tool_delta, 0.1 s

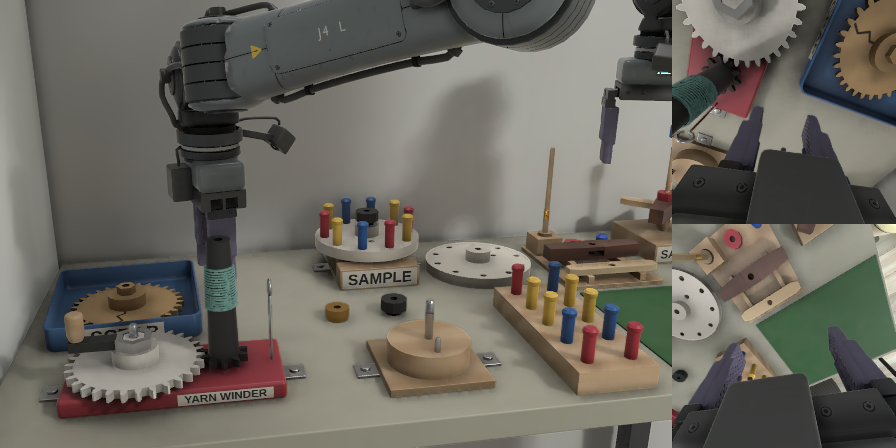R 409 204 927, 0 100 0, 98 0 -18, 94. L -136 290 761, 0 100 0, -41 0 91, 45. Base. Camera 388, 0 31 95, 100 0 0

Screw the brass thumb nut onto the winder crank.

R500500500 L449501504500499512500 B500500500
